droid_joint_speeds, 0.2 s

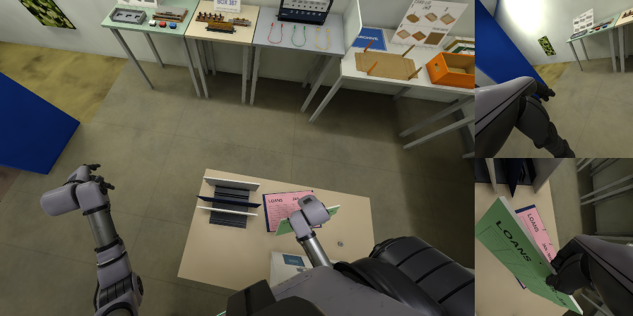R joints -42 0 125 -21 -79 -3, 117 -344 1023, -54 -35 -77, 84 -11 -54, 1, tips 15 38 124, 21 54 125, 5 54 125, -12 43 55, -28 40 51. L joints 15 23 95 10 -68 27, 576 433 1166, 14 -6 -99, -92 -39 -11, 96, tips 15 12 123, 26 -105 124, 5 -106 125, -16 -106 122, -40 -102 103. Torso joints 733. Base. Camera 212 -20 1820, 34 -13 -93, -37 -93 0

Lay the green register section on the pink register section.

[-0.02, 0.01, 0.00, 0.01, 0.00, 0.01, 1.00, 0.000, 0.000, 0.000, 0.000, 0.000, 0.000, 0.000, 0.000, 0.000, 0.000, 0.000, 0.000, 0.000, 0.000, 0.000, -0.02, 0.00, 0.01, 0.00, 0.00, 0.01, 0.00, 0.000, 0.000, 0.000, 0.000, 0.000, 0.000, 0.000, 0.000, 0.000, 0.000, 0.000, 0.000, 0.000, 0.000, 0.000, 0.000, 0.105, 0.086, -0.26]
